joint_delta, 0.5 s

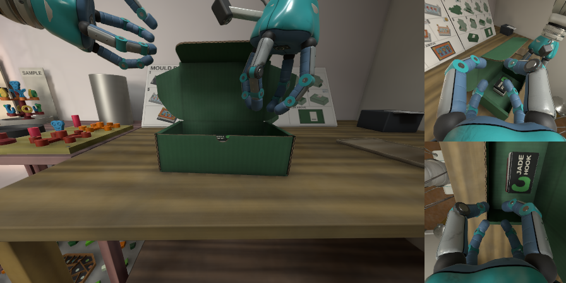R joints 106 51 -79 110 -70 77 -52, 399 -83 116, 2 15 -99, 68 -73 -10, 31, tips 0 -22 123, 23 0 124, 0 23 123, -23 0 124. L joints 99 84 -93 130 -66 -4 -46, 457 112 217, 46 -87 -19, -42 -40 81, 41, tips 0 27 123, 27 0 123, 0 -27 123, -27 0 123. Torso joints 388. Base. Head 0 17. Camera 171 0 125, 96 0 -30, 0 -100 0

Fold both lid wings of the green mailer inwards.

R460577529533501449475503t500498500i501500500m500500500r499500500 L076463965456560659304501t500500500i501500500m500500500r500500500 B500500500
